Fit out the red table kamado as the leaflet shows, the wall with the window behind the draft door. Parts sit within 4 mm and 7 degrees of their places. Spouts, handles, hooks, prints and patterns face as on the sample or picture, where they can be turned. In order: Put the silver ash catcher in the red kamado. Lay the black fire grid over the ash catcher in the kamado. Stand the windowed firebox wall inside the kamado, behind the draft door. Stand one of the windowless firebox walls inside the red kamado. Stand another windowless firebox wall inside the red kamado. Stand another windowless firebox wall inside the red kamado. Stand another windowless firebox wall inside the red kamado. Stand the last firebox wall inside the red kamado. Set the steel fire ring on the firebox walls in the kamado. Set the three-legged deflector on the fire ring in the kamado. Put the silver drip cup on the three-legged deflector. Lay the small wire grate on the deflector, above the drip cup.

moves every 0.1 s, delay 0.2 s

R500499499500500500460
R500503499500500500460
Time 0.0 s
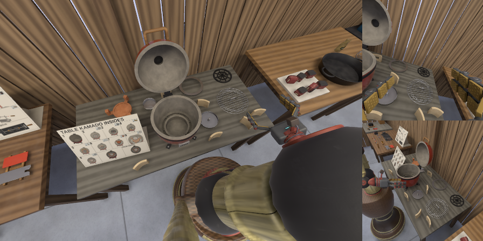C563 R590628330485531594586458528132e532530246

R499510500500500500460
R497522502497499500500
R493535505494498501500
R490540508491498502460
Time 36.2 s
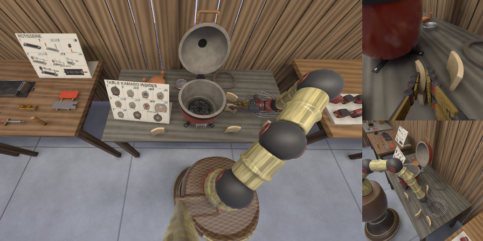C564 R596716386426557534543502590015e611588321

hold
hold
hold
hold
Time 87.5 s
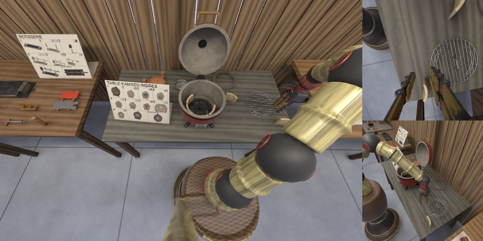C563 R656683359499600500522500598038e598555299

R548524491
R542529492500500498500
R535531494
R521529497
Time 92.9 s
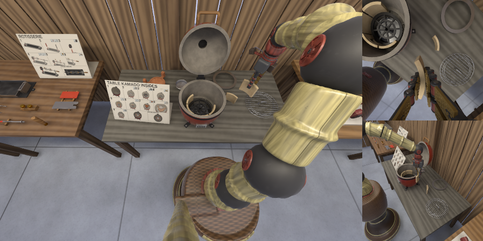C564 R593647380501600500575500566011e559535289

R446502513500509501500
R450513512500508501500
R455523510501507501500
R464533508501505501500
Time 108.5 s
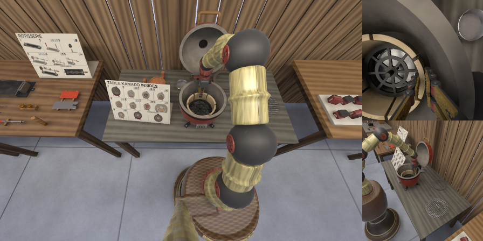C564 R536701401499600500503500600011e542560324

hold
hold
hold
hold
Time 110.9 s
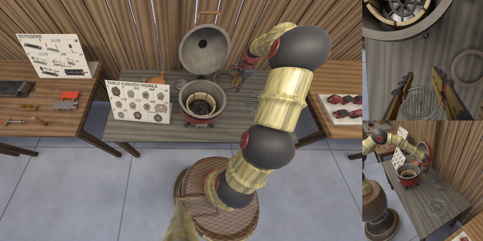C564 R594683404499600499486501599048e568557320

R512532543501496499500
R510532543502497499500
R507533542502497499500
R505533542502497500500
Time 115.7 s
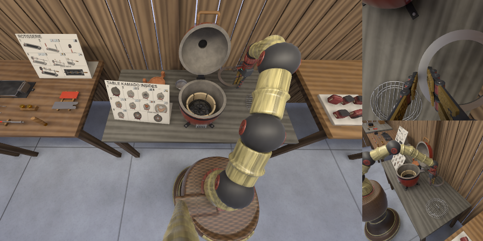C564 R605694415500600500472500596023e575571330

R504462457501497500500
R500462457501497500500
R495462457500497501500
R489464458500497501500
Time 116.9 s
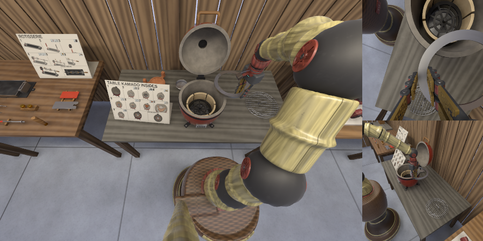C564 R582660369501600500459501591023e556535285

R449498481500497502500
R449503484501497502500
R452510486
R458516487501498502500
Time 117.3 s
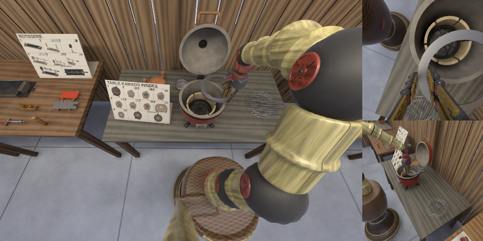C563 R563660362501600499455502589023e551532278

R469523491
R479528495
R489536497
R496540499
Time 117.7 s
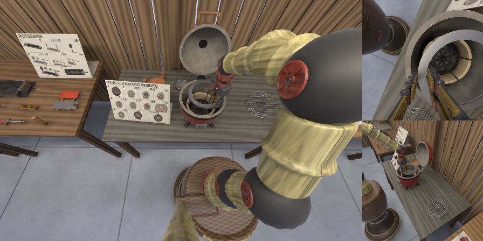C563 R547671358501600499453501588023e546534279

R500535499
R501524500
R501511500
hold
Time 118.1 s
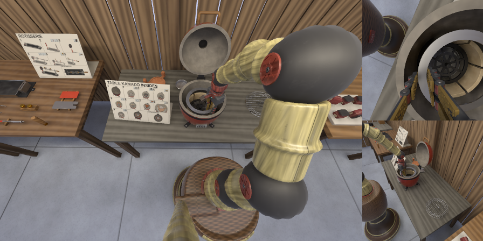C564 R545686357500600498453502588023e546538288

hold
hold
hold
hold
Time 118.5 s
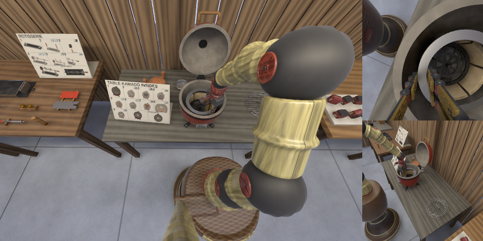C563 R546687357500600499453501588023e546539289

R502497499502500501500
R502497499e501496507
Re500496508
R501498500
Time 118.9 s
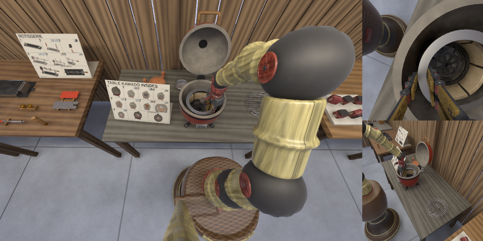C564 R546687357500600500453500588023e546539289

hold
hold
R500504499
R500511500
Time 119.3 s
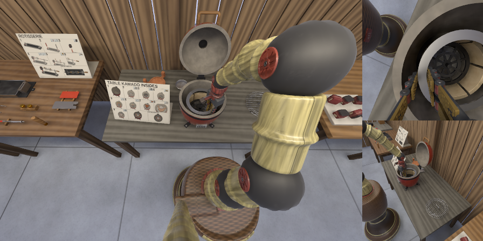C564 R546687357500600500453500588023e546538290

R500514500
R500512500
R500511499
R501509499
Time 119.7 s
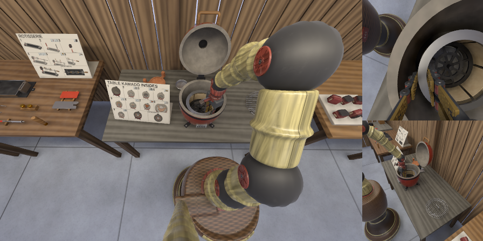C564 R546692358500600499453501588023e546540294

R501504499
hold
hold
hold
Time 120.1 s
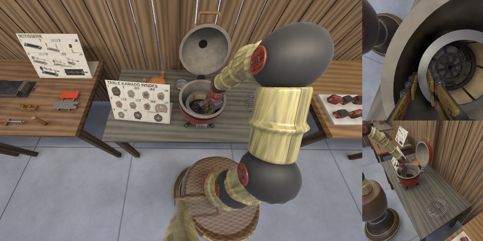C563 R546696358500600500453500588023e546542297

R501501499500500500510
R501501499501500500508
hold
hold
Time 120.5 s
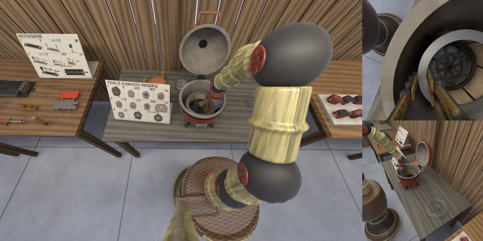C563 R546696358500600499453501588023e546542298

hold
hold
R500498498500500500500
hold
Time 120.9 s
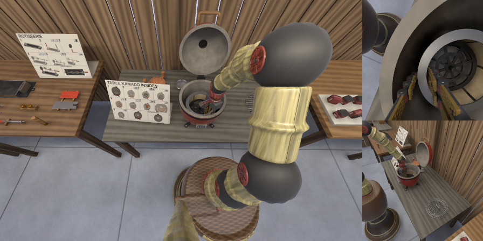C564 R546696358500600500453500588031e546542297

hold
R501499500
hold
hold
hold
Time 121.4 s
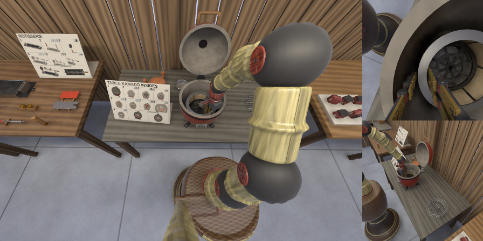C563 R546696358500600500453500588031e546542297

R501487499
R500475499
R499463501
R496459504
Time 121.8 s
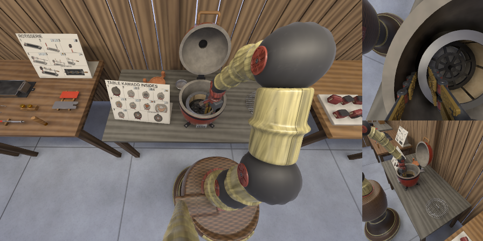C564 R546692358500600500453500588031e546540293

R489459512
R481464519500500500519
R472469527
R467474533
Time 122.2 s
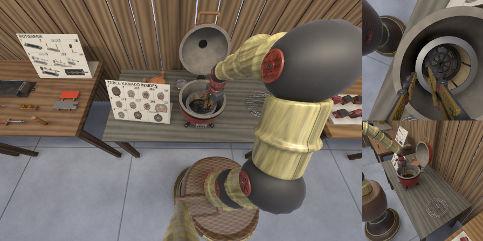C563 R541676363500600501453500588031e544535287

R465478536
R464481538
R465483538500500501500
R466484539
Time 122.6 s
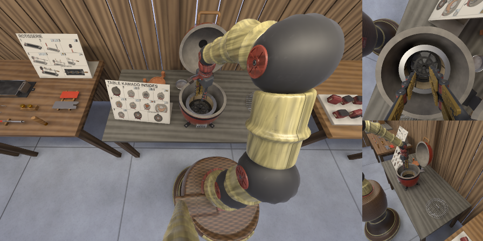C564 R526666378501600500453500588042e539537293

R467483540
R467484540
R464486539
R462490537
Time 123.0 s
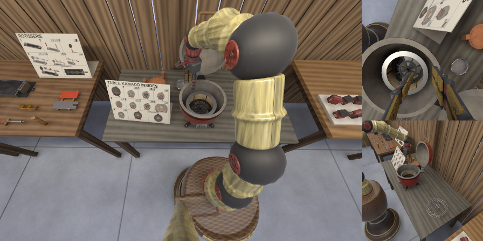C564 R512660395501600499453501588050e533543305

R459495534
R457498532
R456503531
R457507530
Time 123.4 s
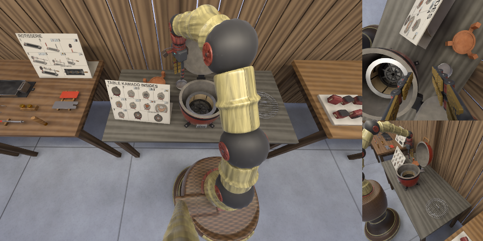C564 R494657411501600499453501588050e524552317

R460514528
R463519526
R466527522
R470533519
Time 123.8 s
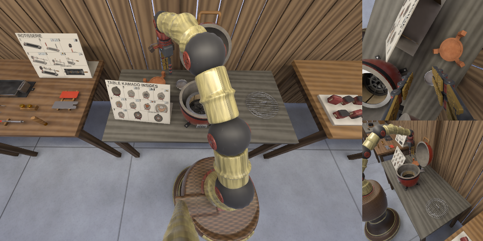C564 R477663424501600499453501588050e514567329

R475541516
R480546514
R486550510
R490550507
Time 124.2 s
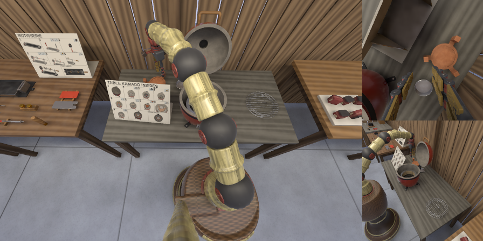C564 R465680431501600499453501589050e507585338

R494551503
R497549502
R500540500
R501527499
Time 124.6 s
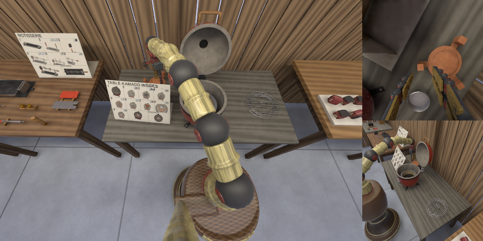C564 R461702434501600499453501588050e503599343

R502512498
hold
hold
R501498499
